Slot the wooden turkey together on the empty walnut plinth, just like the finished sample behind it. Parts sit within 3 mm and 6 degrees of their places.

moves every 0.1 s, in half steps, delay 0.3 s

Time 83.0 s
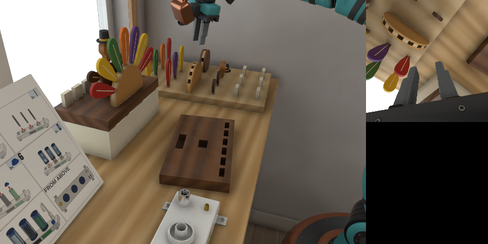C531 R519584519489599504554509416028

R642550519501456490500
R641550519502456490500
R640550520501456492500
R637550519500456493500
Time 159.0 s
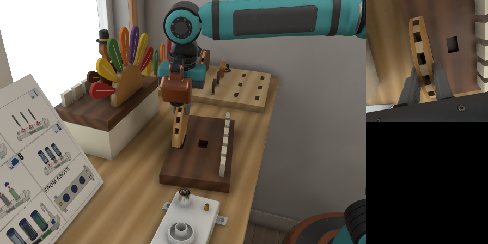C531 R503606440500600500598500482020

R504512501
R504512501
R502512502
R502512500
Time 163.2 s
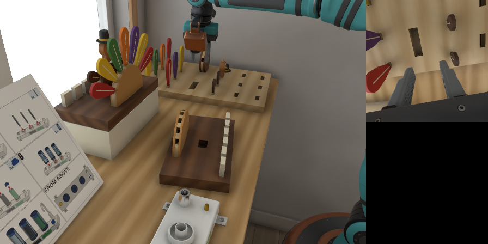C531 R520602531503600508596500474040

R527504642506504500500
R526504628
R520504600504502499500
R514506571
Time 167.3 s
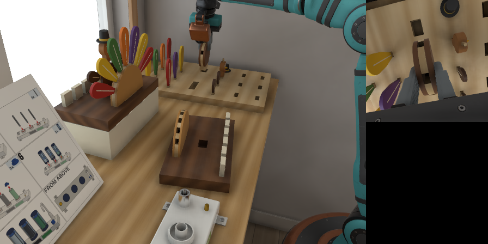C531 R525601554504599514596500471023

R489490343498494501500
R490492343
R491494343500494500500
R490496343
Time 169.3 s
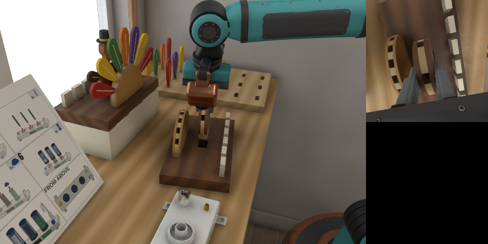C531 R518604439503599514598500482023

hold
hold
hold
R502498502
R503498504
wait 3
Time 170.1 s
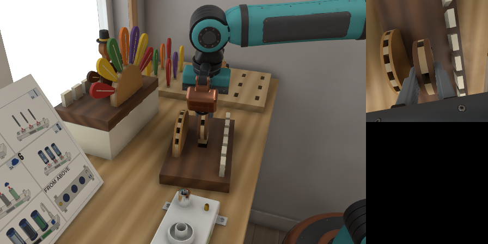C531 R518606438503599514599500483023

hold
R504500499
R504502499
R504506499
R502510500
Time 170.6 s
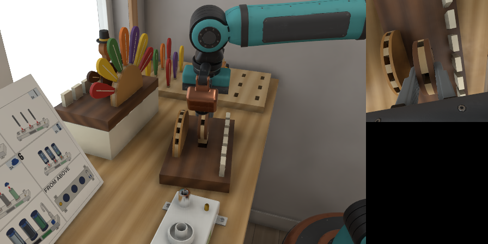C531 R518606438503599514599500483023

R502512500
R502512500
R502512500
R502512500
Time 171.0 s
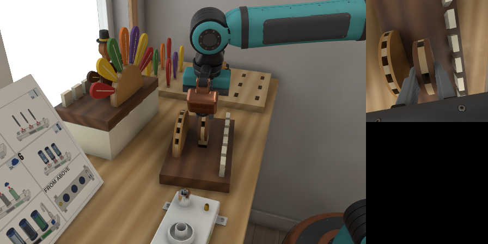C531 R519607438503599514599500483023

R502512500
R502512500
R502512500
R502512500
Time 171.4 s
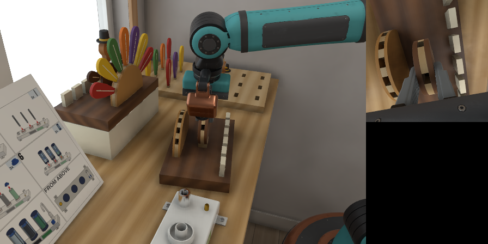C531 R518610438503599514599500483023

R502512500
R502512500
R502510502
hold
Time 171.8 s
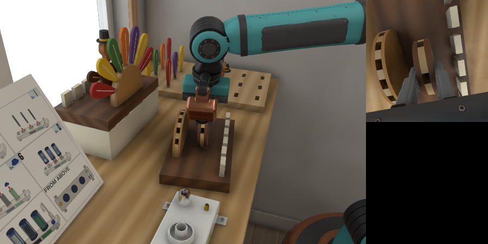C531 R518612438503599514599500483023

hold
hold
R502500500500500500512
hold
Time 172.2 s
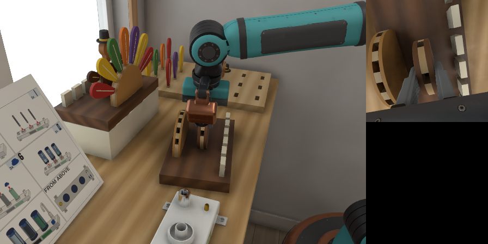C531 R518614438502599513599500483023

hold
hold
R502490500
R502478500
R502458500
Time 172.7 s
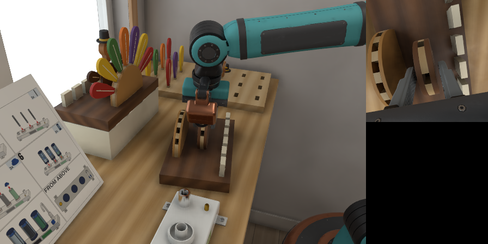C531 R518614438503599513599500483035

R502438500
R503432508
R505440517
R510458543496502503488
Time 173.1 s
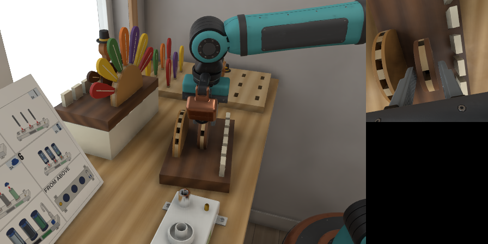C531 R518610438503599513599500483035

R515476573490504504500
R520492604485506505500
R524504624479506506500
R525514634475506507500
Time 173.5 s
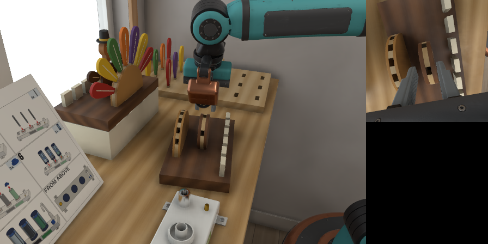C531 R519602441502599513598500482023

R525518638473506507500
R527522639471508508500
R526522640471508508500
R527522639471508509500
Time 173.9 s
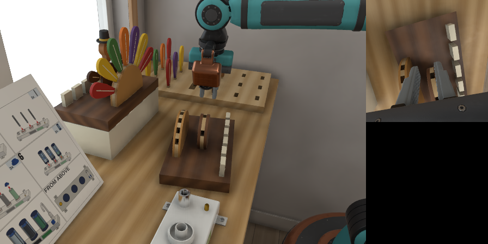C531 R522603460499600501598501479023

R527520638473508507500
R526520638473508507500
R524518638472508505500
R525516636474508505500
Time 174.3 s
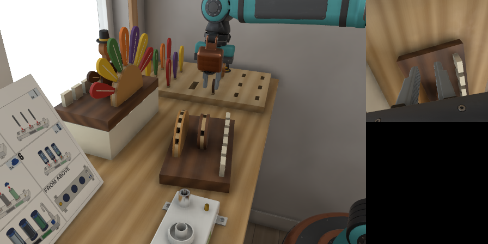C531 R526606482494599484597502475023

R524512628478506504500
R520510609484504503500
R517510581
R509508549
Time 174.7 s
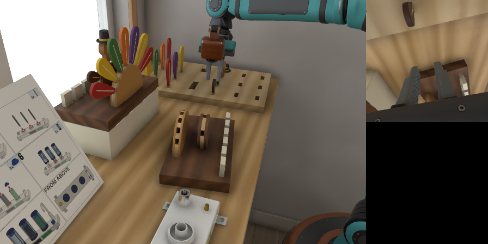C531 R530610507490594468595500470023

R507504523500500500500
hold
hold
hold
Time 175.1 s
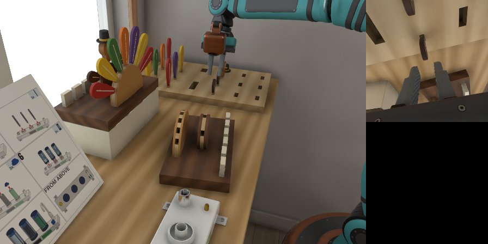C531 R532611517489593464595500470023

R499498498
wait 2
R501498496
R500498494
hold
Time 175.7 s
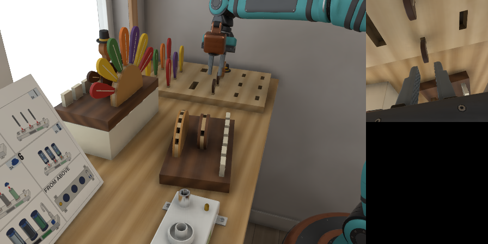C531 R532612518489593464595500470023

hold
hold
hold
R501506497
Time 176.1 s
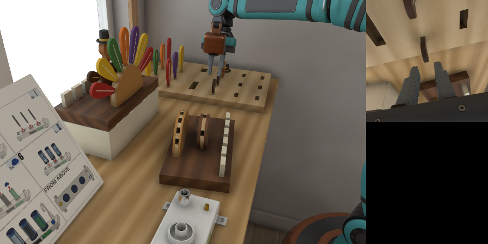C531 R532612518489593464595500470023

R501516497
R502534499
R502548499
R502550499
R501540497
R501522497
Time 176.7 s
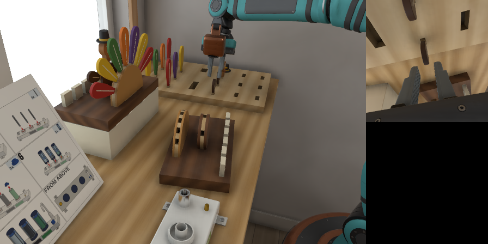C531 R532614518489593464595500470023

hold
hold
R501498497500500500476
hold
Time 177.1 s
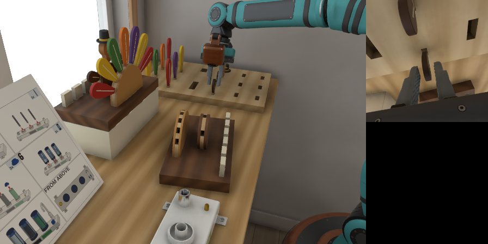C531 R532621518489593464595500470023

hold
hold
R501496497
R501484497
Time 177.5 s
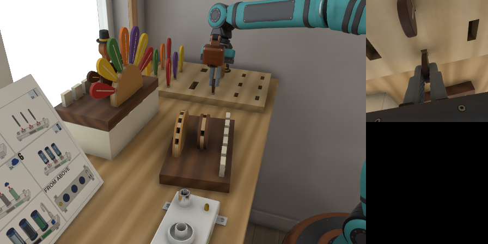C531 R532622518489593464595499470007

R501470497
R501450496
R499436490503500501500
R495434466506500500500
R491436440510500499500
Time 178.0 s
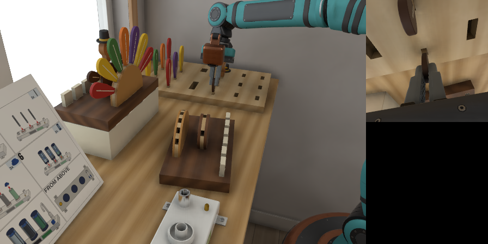C531 R532620518489593464595499470007

R487444406520498496500
R482450384528498495500
R480456370536496495500
R479458366540496494500
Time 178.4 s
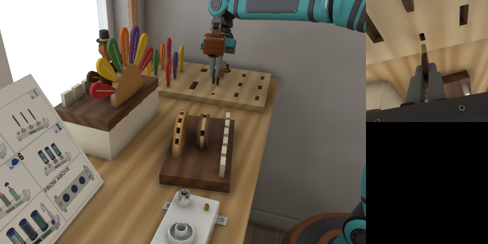C531 R531611514489594467595500470007

R479460364542496493500
R478462365543496491500
R477464363543496492500
R478466363543494492500
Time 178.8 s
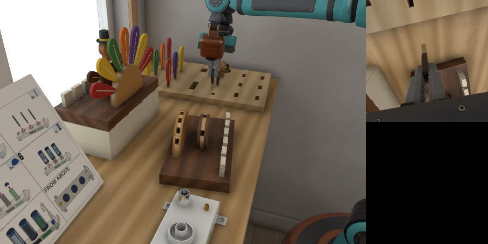C531 R528604495493598483596502471007

R479468363543494490500
R478470363543494491500
R478474363543496489500
R477478362543496490500
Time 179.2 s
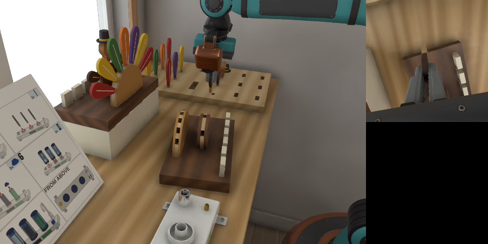C531 R524598474498600507597504474007

R478484361543496490500
R479490361544496488500
R478502362545496488500
R480512363544496487500
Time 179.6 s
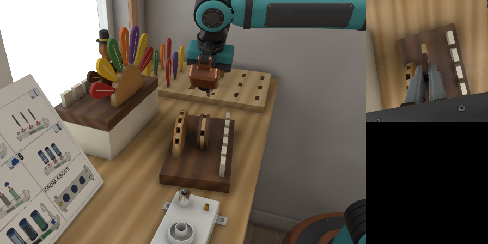C531 R521594452503595531597504478007

R479532367540496488500
R482548377535498489500
R486562403527498491500
R491566430517500495500
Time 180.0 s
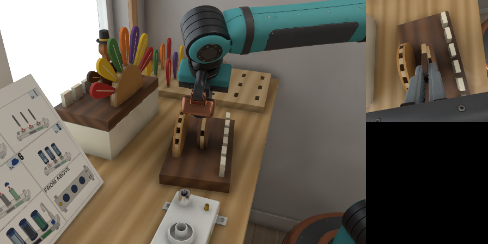C531 R517594430508584554598502481007

R496554466
R502536489
R503518504500500500500
hold
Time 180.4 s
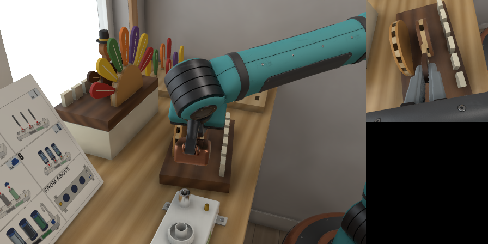C531 R514603413512573567598500483007

R503500504
hold
hold
hold
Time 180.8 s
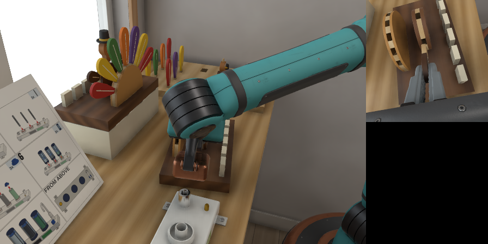C531 R514608412512572568598500482007

hold
R505496503
R505496505
hold
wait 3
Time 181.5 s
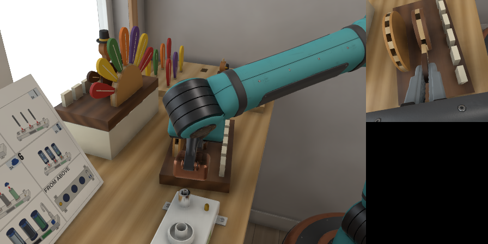C531 R514607412512572568598500482007

R503500504
R503502506500502498500
R504504509
R504504511
R505504513
R505502513
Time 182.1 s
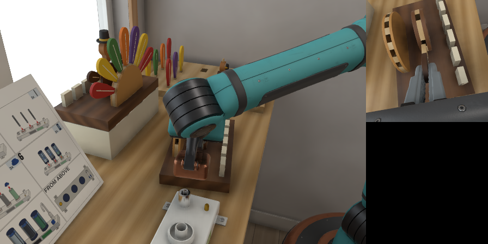C531 R514608413513572568598500482007

R505504513
R505504513
R505504513
R505502515
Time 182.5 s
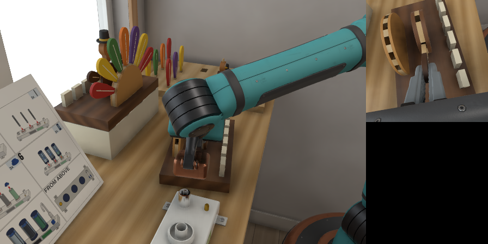C531 R514609415513572568598499482007

R505502515
R505502515
R505504513
R505504513
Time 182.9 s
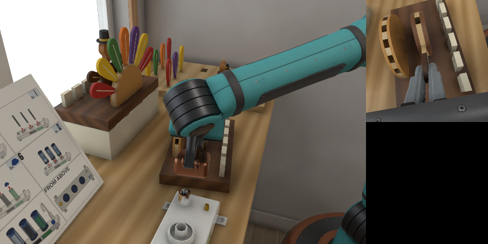C531 R515610417513572568598499482007

R505504513
R505502513
R504502511
hold
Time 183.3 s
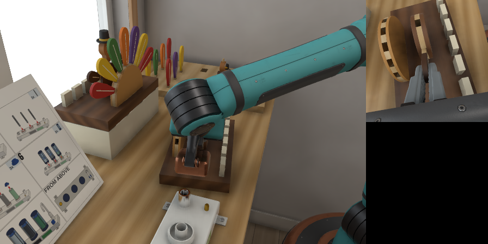C531 R515611419513572568598499482007

hold
hold
R502498502500500500513
hold
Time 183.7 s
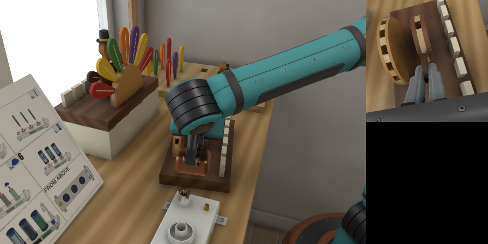C531 R515611420513572568598499482007

hold
hold
R504496499
R502492489
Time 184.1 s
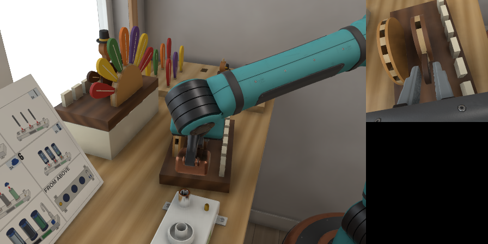C531 R515611420514572568598499482020

R498486478
R495478460
R492472447
R494466456
R498460478498500500504
R508452523496500503500
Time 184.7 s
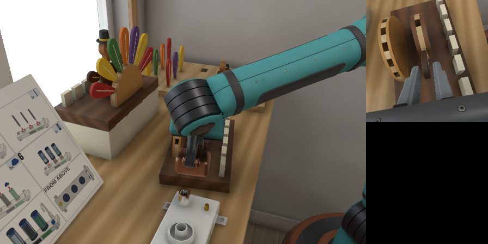C531 R515610417514572568598499482020

R516446566494502503500
R525450603491502504500
R528458627487504505500
R531470639483504505500
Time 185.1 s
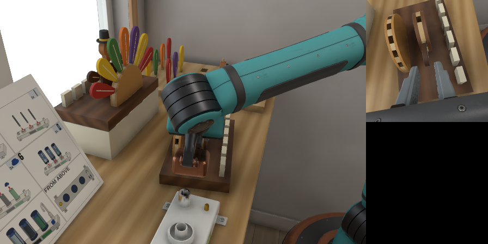C531 R514605413513572568598499482024

R533482644481504506500
R532492646479504506500
R532502649479504507500
R531508649479504507500
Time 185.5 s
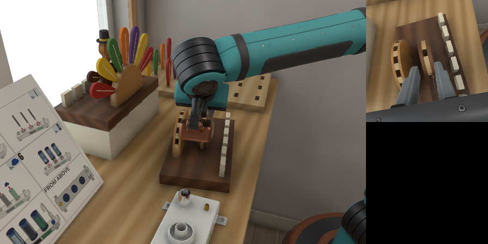C531 R517598430513577563598500480024

R532514649479504507500
R530516647479504507500
R531520647479504507500
R529524645479504507500
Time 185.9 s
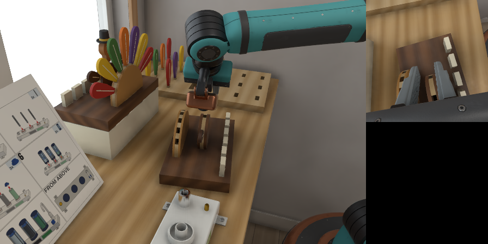C531 R522598453512584553597500477024

R530526645479504507500
R531528645479504505500
R531528647481504505500
R530528647481504505500
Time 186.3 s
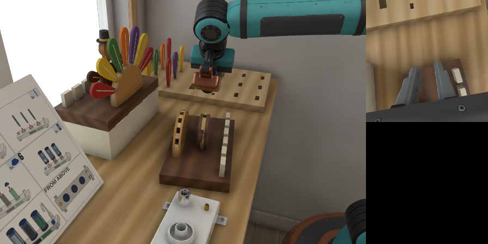C531 R527601477510590542597501475024

R530528645481504505500
R529526646481504505500
R530524645480506504500
R529520641484504503500
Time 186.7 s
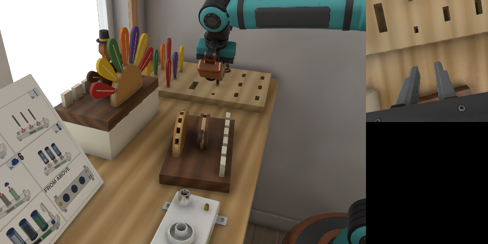C531 R531605500508595531596501473024

R528518634489504503500
R523514608492502502500
R518510578
R510506543
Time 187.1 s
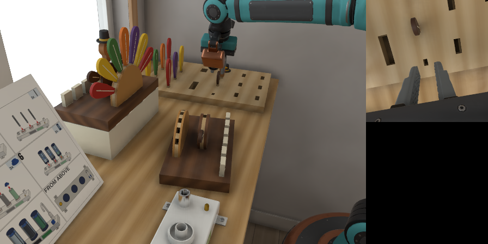C531 R535609523506598519595500470024

R506502519
hold
hold
hold
